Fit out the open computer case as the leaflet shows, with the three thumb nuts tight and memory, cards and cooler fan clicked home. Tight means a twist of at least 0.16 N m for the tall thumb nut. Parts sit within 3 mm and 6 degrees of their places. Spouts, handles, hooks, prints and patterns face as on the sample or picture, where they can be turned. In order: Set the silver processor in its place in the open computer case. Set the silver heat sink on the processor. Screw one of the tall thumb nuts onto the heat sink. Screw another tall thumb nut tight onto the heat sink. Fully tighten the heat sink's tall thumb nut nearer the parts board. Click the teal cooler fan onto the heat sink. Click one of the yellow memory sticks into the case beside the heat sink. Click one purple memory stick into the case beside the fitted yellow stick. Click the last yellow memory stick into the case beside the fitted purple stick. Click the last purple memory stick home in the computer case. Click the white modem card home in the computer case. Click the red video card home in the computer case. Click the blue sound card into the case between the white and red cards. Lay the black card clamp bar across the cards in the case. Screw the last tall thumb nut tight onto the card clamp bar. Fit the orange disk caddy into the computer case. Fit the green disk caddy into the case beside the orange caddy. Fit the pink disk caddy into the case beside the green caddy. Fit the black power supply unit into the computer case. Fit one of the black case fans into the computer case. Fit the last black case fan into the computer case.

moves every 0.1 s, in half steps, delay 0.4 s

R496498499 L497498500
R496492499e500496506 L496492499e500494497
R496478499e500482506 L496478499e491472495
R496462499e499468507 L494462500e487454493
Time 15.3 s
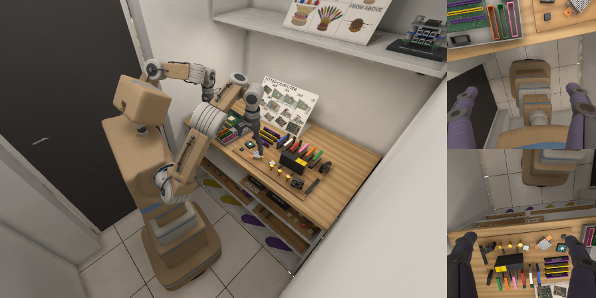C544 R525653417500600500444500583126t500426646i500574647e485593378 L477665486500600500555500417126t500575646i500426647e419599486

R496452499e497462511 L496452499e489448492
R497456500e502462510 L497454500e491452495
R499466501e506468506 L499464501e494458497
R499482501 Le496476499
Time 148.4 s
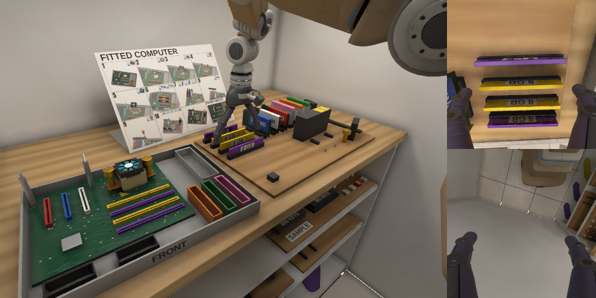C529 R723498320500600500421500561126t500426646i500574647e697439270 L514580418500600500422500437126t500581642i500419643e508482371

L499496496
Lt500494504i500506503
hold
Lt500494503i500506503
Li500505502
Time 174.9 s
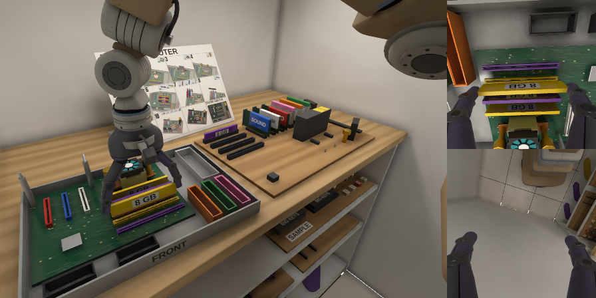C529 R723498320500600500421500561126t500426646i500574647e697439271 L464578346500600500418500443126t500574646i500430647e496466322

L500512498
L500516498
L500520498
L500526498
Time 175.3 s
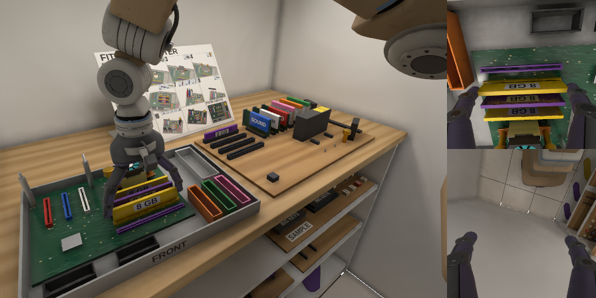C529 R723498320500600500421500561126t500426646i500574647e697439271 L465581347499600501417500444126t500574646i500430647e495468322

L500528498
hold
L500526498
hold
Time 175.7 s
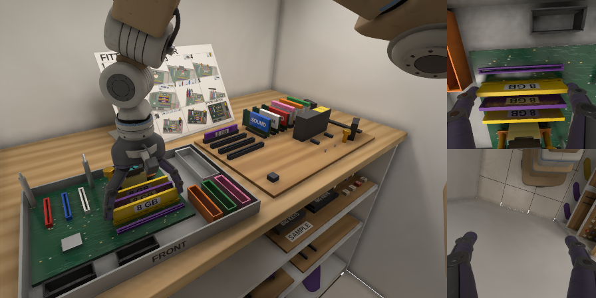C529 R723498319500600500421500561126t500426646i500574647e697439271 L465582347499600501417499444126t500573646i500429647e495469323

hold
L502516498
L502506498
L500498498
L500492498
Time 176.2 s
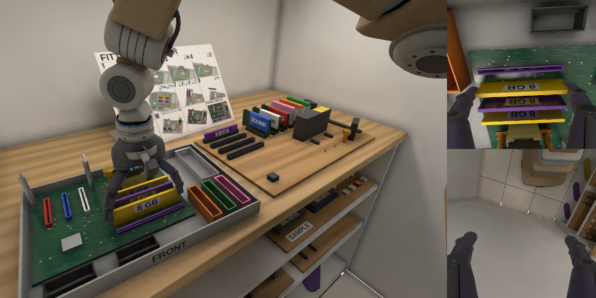C529 R723498319500600500421500561126t500426646i500574647e697439271 L465583347499600501417499444126t500572646i500429646e495470323

L500492498
L500492498500500500500
hold
hold
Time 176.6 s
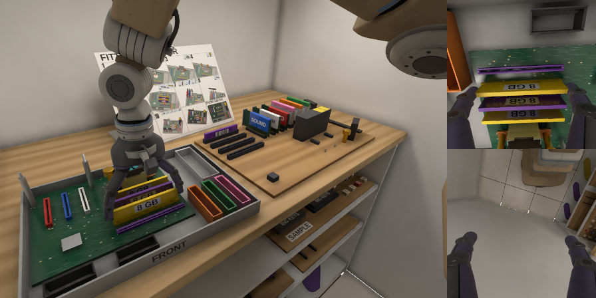C529 R722498320500600500421500561126t500426646i500574647e697439271 L465582347499600500417500444126t500573646i500429646e495469323

Lt500465506i500554502
Lt500489503i500518504
Lt500501500i500499500
Lt500503499i500497500
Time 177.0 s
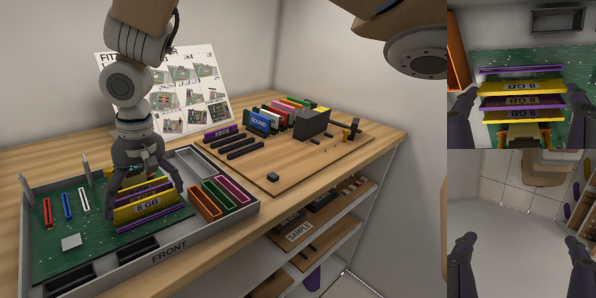C529 R723498320500600500421500561126t500426646i500574647e697439271 L465582347499600500417499444126t500573646i500429646e495468323

Lt500504498i500496499
Lt500506497i500494498
Lt500504498
Lt500501499i500497498
Li500499499
hold
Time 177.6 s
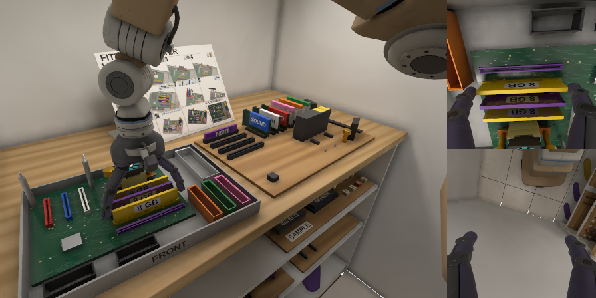C529 R723498320500600500421500561126t500426646i500574647e697439271 L465581347499600500417499444126t500578644i500424645e495468323

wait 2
L501496496
L501486496
L500474498
L500470498
L500472498498500498500
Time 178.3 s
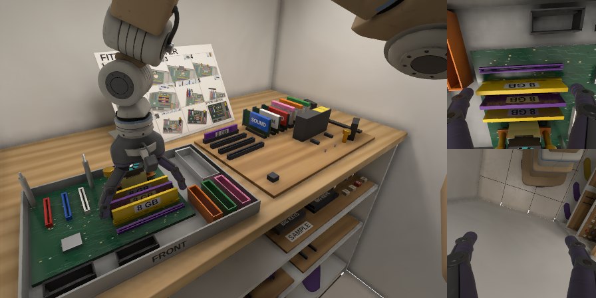C529 R723498320500600500421500561126t500426646i500574647e697439271 L465581347499600500417500444126t500579643i500421644e495468322

L502482498
hold
hold
hold
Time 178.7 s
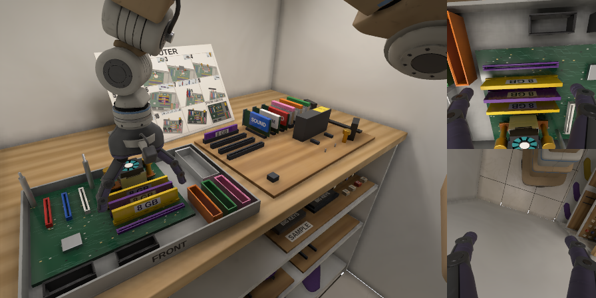C529 R723498320500600500421500561126t500426646i500574647e697439271 L465576347500600500417500444126t500579643i500421644e497464322

hold
hold
L498498498
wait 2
L500498498
hold
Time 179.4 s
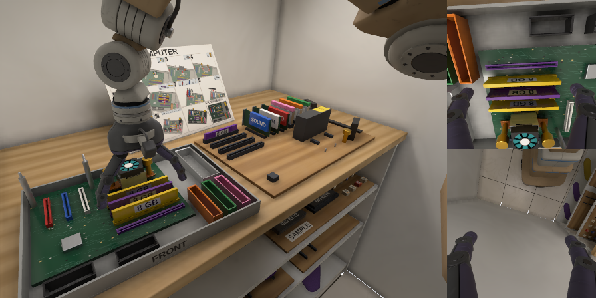C529 R723498320500600500421500561126t500426646i500574647e697439271 L465575347500600499417500444126t500579643i500421644e498464322

L502494502t500502499i500498499
L508484518
L518474539500498500500
L530476566
L540486589500498500500
L544492598500498500500
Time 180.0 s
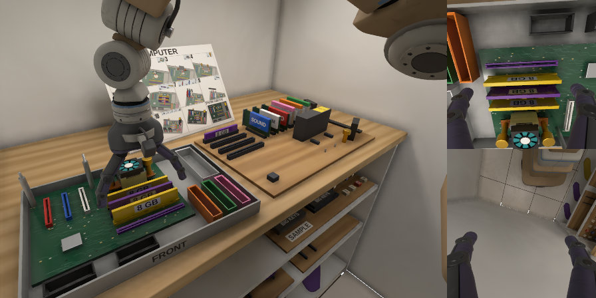C529 R723498320500600500421500561126t500426646i500574647e697439271 L465574349500600500417500444126t500581642i500420643e498463323

L544496598502496500500
L542498599
L543498602502498500500
L545498600
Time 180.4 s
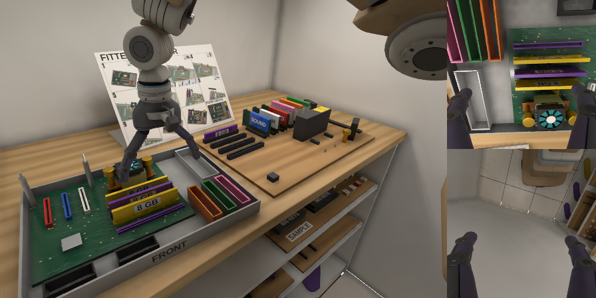C529 R723498320500600500421500561126t500426646i500574647e697439271 L473571367500600499418499443126t500581642i500419643e499462333

L543498600502498500500
L542498599502496498500
L545498602
L545498600502498500500
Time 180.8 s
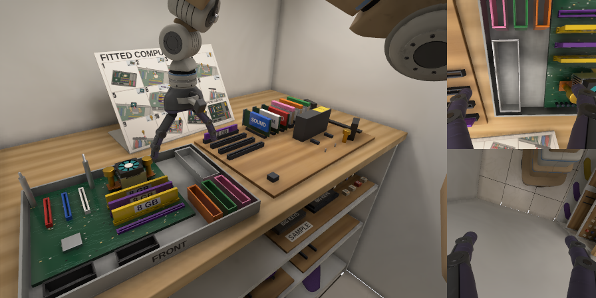C529 R723498320500600500421500561126t500426646i500574647e697439271 L483571390499600499419499441126t500581642i500419643e501466348

L544498598502498502500
L539500584502498500500
L530504568502498498500
L526506559502498498500
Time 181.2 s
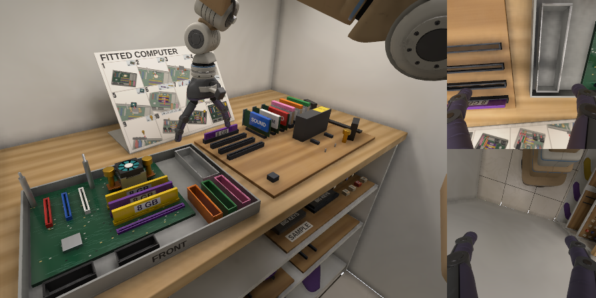C529 R723498320500600500421500561126t500426646i500574647e697439271 L492571412500600499420500439126t500581642i500419643e505474364

L522514548502498500500
L519520535
L512514519
hold
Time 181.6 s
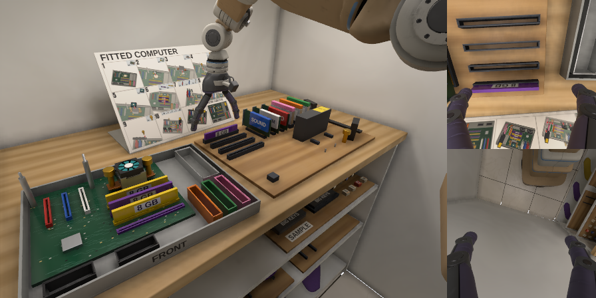C529 R723498320500600500421500561126t500426646i500574647e697439270 L499573429500600499422500438126t500581642i500419643e515482378

L501496496
hold
hold
hold
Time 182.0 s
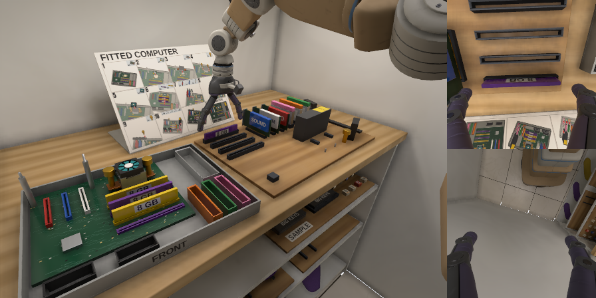C529 R723498320500600500421500561126t500426646i500574647e697439270 L501576434499600500422499437126t500581642i500419643e520485383

hold
L501494494
hold
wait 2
L501508494
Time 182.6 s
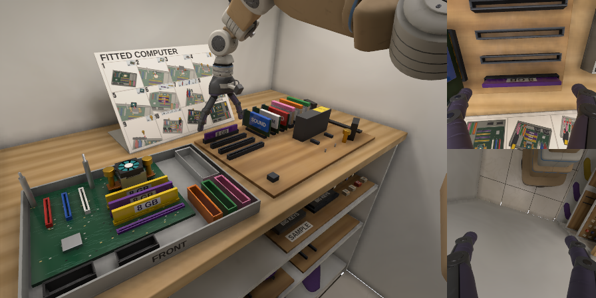C529 R723498320500600500421500561126t500426646i500574647e697439270 L501576434500600500422500437126t500581642i500419643e520484382

L499520494
L499524494
L499522494500500498500
L501512494
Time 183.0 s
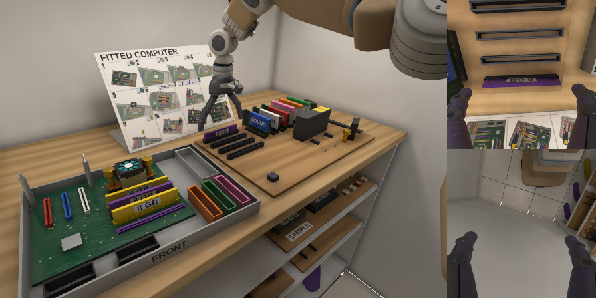C529 R723498320500600500421500561126t500426646i500574647e697439270 L501577434500600500422500437126t500581642i500419643e519485382

hold
L501496496
hold
hold
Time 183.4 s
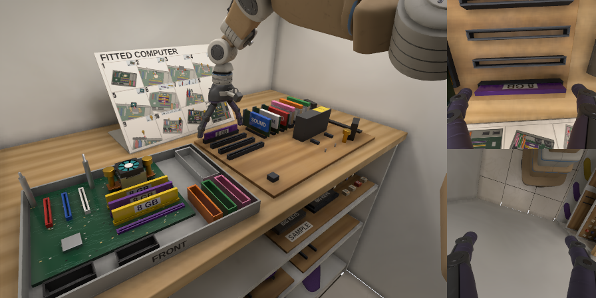C529 R723498320500600500421500561126t500426646i500574647e697439270 L501582433500600500422500437126t500581642i500419643e519488383

Lt500493504i500505503
hold
Lt500494503i500505503
Li500506502
Li500506501
Lt500502499i500501500
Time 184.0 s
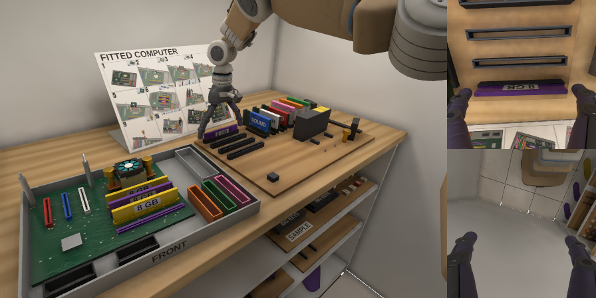C529 R723498320500600500421500561126t500426646i500574647e697439270 L501582433500600500422500437126t500578644i500421644e519488383

Lt500487504i500523507
Lt500469506i500549506
L501492494t500456505i500570499
L499482494
L498466491t500454504i500571496
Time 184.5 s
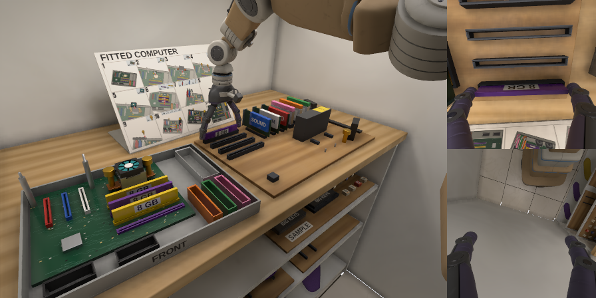C529 R723498320500600500421500561126t500426646i500574647e697439270 L501582434500600500422500437126t500574646i500426646e519488383

L493452476
L487446456
L482456443500502502500
L481472438
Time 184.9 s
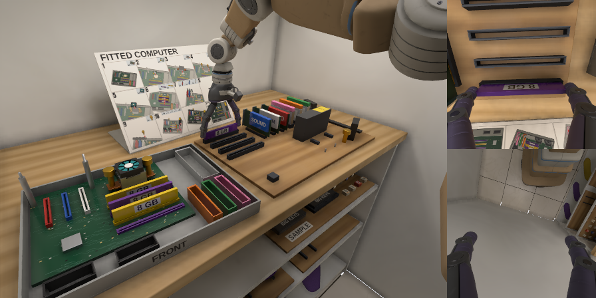C529 R723498320500600500421500561126t500426646i500574647e697439270 L501579433500600500422500437126t500572647i500428647e519486382

L481482436498502500500e464478451
L480486432498502500500e470468448
L473488416500502502500e469460436
L465488400500502502500
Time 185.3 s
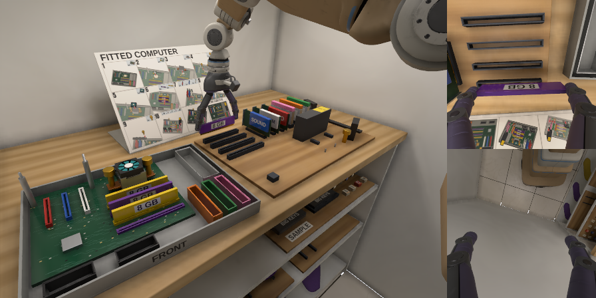C529 R723498320500600500421500561126t500426646i500574647e697439270 L497571423500600501421500438126t500572647i500429647e509481372

L462488393498502500500
L463490391498502500500
L464490394
L467490399498502500500
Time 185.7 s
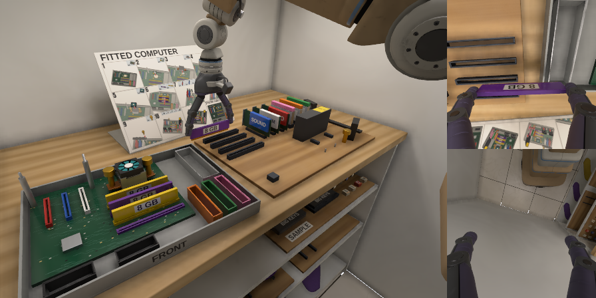C529 R723498320500600500421500561126t500426646i500574647e697439270 L492569407499600501420500440126t500572647i500429647e502472357

L465490398
L463492398500502500500
L463494398500504500500
L464496396
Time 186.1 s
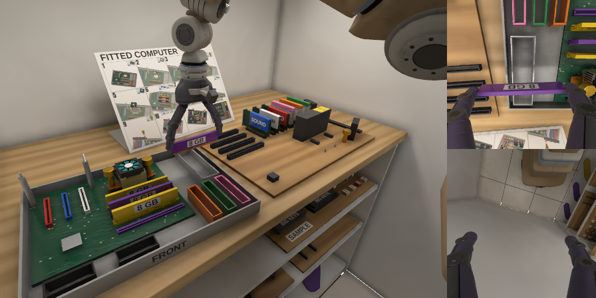C529 R723498320500600500421500561126t500426646i500574647e697439271 L484567384500600500420500441126t500572647i500429647e499465339

L465498400498502500500e512480456
L466508402e523466497
L471530416e513478525
L477546429500502502500e496506526
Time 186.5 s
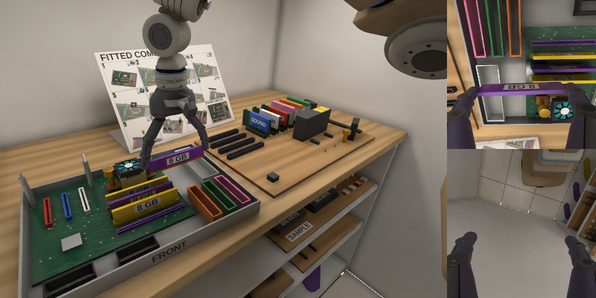C529 R723498319500600500421500561126t500426646i500574647e697439271 L476567362500600501418500442126t500572647i500429647e499461323

L483544455e485522511
L492532474
L497514487500500500500
hold
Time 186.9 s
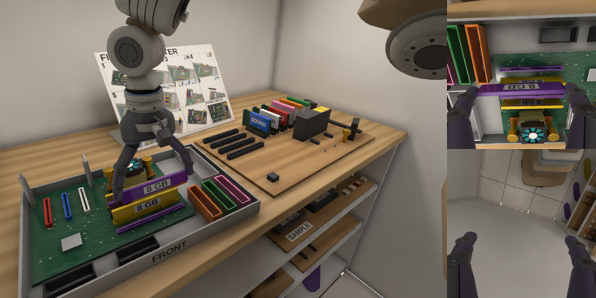C529 R723498320500600500421500561126t500426646i500574647e697439271 L469573344500600500418500443126t500572647i500429647e501458324

hold
hold
hold
hold
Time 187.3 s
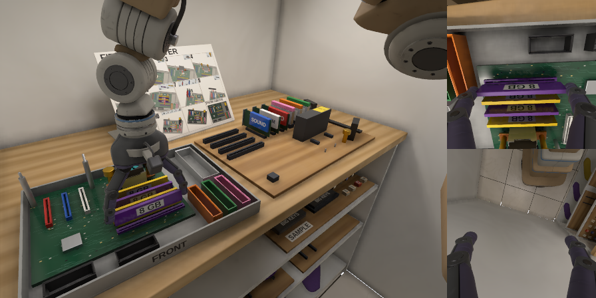C529 R723498320500600500421500561126t500426646i500574647e697439271 L468578340500600500417500444126t500572647i500429647e499461324

L500498498
L500498500
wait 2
L499504496
L501510496502500500500
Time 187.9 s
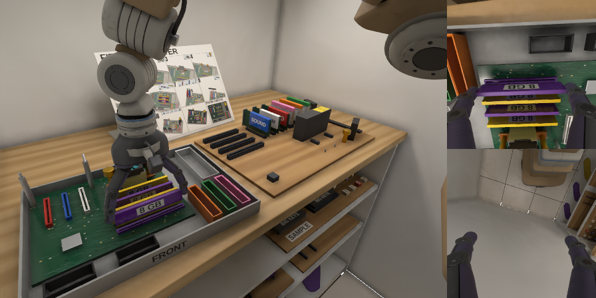C529 R723498320500600500421500561126t500426646i500574647e697439271 L468578341500600500418500443126t500572647i500429647e499461324

L500514498
L500514498
L501514496
L501516496
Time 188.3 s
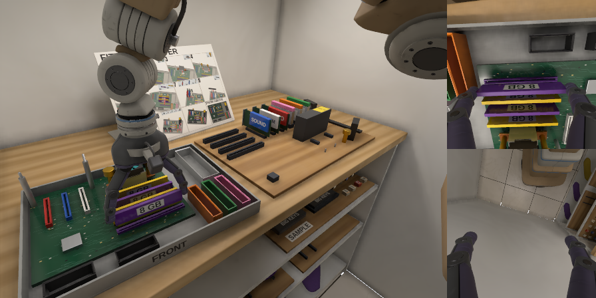C529 R723498320500600500421500561126t500426646i500574647e697439271 L468579341500600500418500443126t500572647i500429647e498462324

L498518498
L498522498
L498526498
L498528498
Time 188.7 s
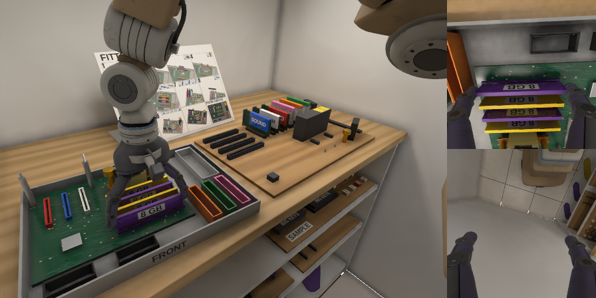C529 R723498320500600500421500561126t500426646i500574647e697439271 L468582341499600500418499443126t500572647i500428646e497464325

L500528498
hold
hold
hold
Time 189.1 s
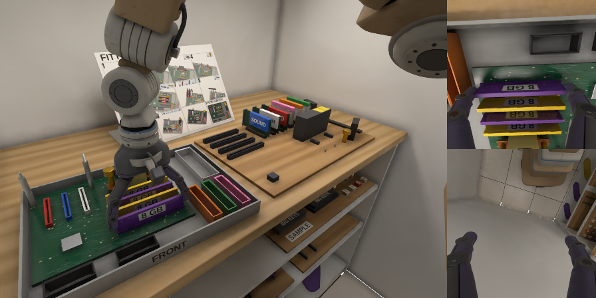C529 R723498319500600500421500561126t500426646i500574647e697439271 L468582341499600501418499443126t500570647i500427646e497465325

L500514500
L500506500
L500500498
L500494498
L500492498
